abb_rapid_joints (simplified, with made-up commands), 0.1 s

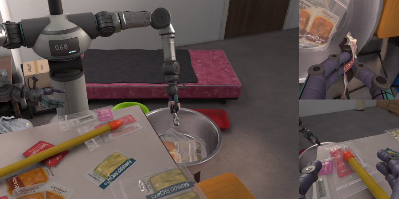R joints 119 39 36 96 -138 40 143, 396 -57 715, 20 95 -26, 98 -20 0, 60, tips 0 -36 96, 8 35 97, -8 35 97. L joints 139 80 -20 97 43 -1 59, 252 422 464, 48 -7 -87, 88 5 48, 0, tips 0 5 98, 8 -4 98, -8 -5 98. Torso joints 18. Camera 1243 -89 1242, -77 30 -55, 36 93 1
T_ROB_R: MoveAbsJ [118.8,38.7,36.4,96.4,-137.6,39.5,143.2], v10, fine, tool0;
T_ROB_R: g_MoveTo 59.7;
T_ROB_R: Set_thumb [0.0,-36.0,96.0];
T_ROB_R: Set_index [7.6,35.0,96.9];
T_ROB_R: Set_middle [-7.6,34.9,96.6];
T_ROB_L: MoveAbsJ [139.1,80.2,-19.8,96.8,43.0,-1.0,58.9], v10, fine, tool0;
T_ROB_L: g_MoveTo 0.0;
T_ROB_L: Set_thumb [0.0,4.9,98.0];
T_ROB_L: Set_index [7.6,-4.4,97.5];
T_ROB_L: Set_middle [-7.6,-5.2,98.0];
Set_torso [17.9];

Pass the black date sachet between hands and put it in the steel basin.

T_ROB_R: MoveAbsJ [119.0,38.7,36.3,96.4,-137.6,39.5,143.4], v10, fine, tool0;
T_ROB_R: Set_thumb [0.0,-35.5,96.1];
T_ROB_R: Set_index [7.6,34.7,96.7];
T_ROB_R: Set_middle [-7.6,34.6,96.6];
T_ROB_L: MoveAbsJ [141.3,96.4,-13.5,95.1,49.0,13.3,43.5], v800, fine, tool0;
T_ROB_L: Set_thumb [0.0,-11.7,89.2];
T_ROB_L: Set_index [7.6,7.4,91.8];
T_ROB_L: Set_middle [-7.6,7.9,91.8];
Set_torso [16.9];
